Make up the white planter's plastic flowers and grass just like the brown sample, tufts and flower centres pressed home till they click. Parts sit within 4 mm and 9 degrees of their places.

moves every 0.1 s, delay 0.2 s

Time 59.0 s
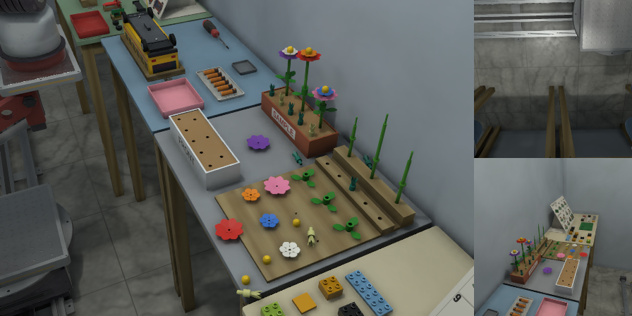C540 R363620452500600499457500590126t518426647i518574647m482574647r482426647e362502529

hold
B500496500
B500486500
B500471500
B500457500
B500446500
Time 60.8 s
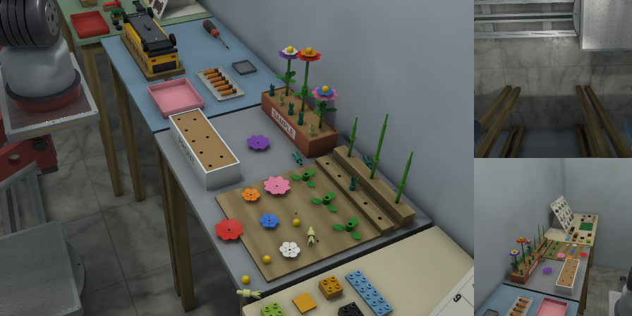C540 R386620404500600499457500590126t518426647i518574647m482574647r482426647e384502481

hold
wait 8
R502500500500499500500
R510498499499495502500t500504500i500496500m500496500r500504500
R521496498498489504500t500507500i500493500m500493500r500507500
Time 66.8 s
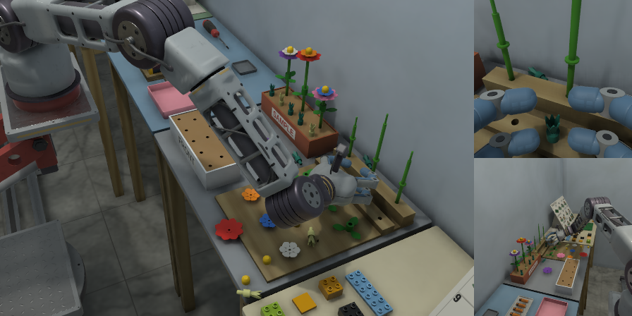C540 R566668437561537570576499434022t518481630i518519631m482519631r482481631e467587438

R502502502
hold
hold
Rt500502500i500498500m500498500r500502500
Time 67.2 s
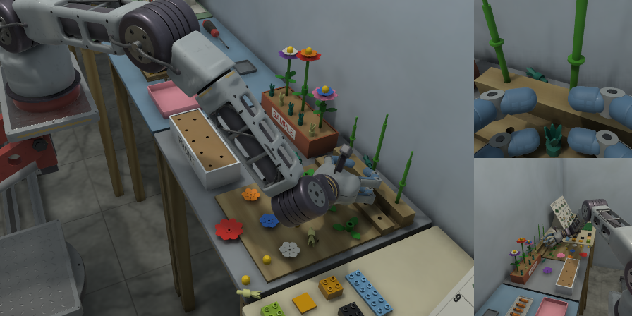C540 R567669439561537570575498434022t518481630i518519631m482519631r482481631e468588439

Rt500505500i500495500m500495500r500505500
Rt500505500r500505500
Rt500504500i500495500m500495500r500505500
Rt500503500i500495500m500495500r500505500
Ri500495500m500495500r500505500
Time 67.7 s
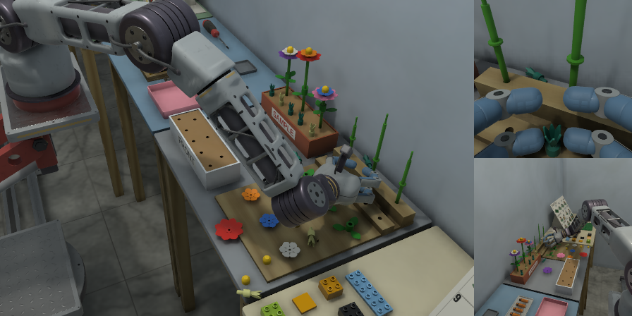C540 R567669439561537570575498434013t518486630i518515631m482515631r482485631e468588439

Rt500503500i500495500m500495500r500505500
Rt500503500i500495500m500500499r500500499
Rt500504500i500495500
Rt500504500i500495500m500501499
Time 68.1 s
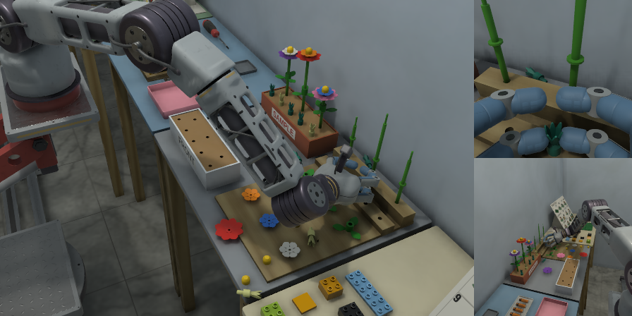C540 R567669439561537570575498434004t518489631i518509631m482512632r482488632e468588439

Rt500504500
Rt500504500
R500498500t500500499i500497498m500497499r500503499
R500490500t500500498i500496497m500496498
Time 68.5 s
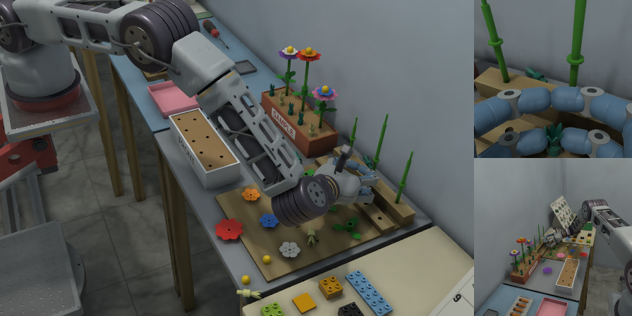C540 R567669439561537570575498434000t518493631i518506631m482513631r482488630e468588439

R500481500t500501498i500495497m500495498r500504498
R500476501r500504499
R500478501
R500486500m500497499
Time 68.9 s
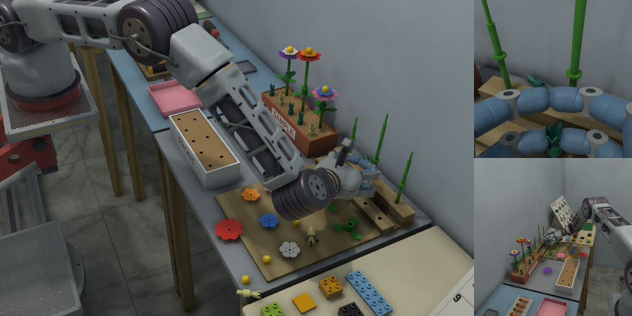C540 R567664439561537569575498434000t518492630i518505630m482512630r482489630e468585439

hold
hold
hold
R491497503501499500500
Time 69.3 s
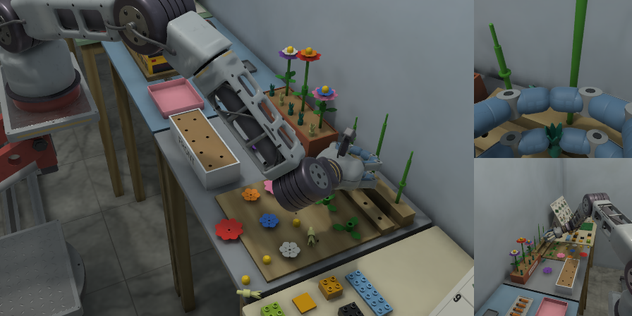C540 R567659439561537570575499434000t518492630i518505630m482512631r482489631e467580440

R480493506501498500500i500497498
R466488509500496500500
R455487513500494500500
R444486515500492500500
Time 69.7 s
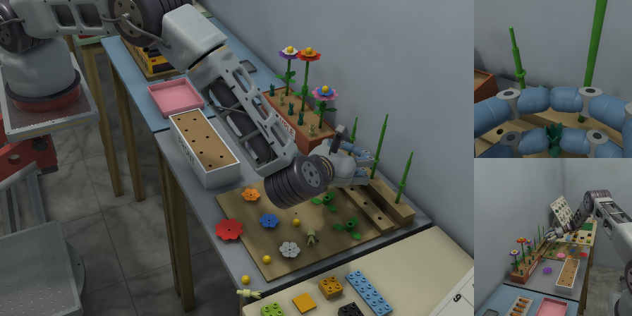C540 R559657441559537571577499436000t518492630i518505630m482512631r482489631e464573440

R439488516500492500500t500501499
R437491517501491500500i500498498
R436495518501491500500
R436498518501491500500
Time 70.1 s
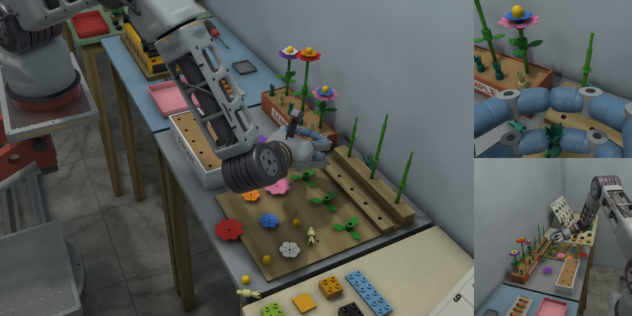C540 R535652448552536577583498445000t518492630i518504630m482512631r482489631e455557439

R435499517500491500500
R436503517500490500500
R437504517501491500500
R441507516501491501500
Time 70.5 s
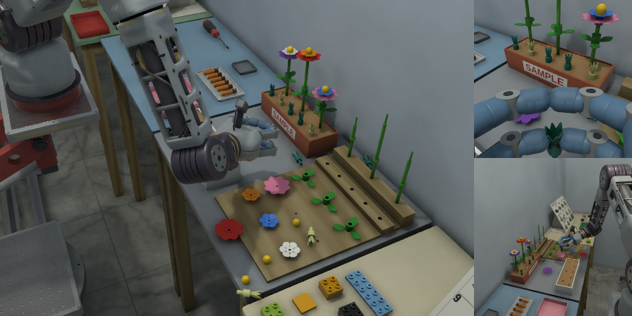C540 R507651456543536583589498455000t518492630i518505630m482512631r482489631e446548438

R447507514500492501500
R461507511500494500500
R474505507500496500500
R487503504500497501500
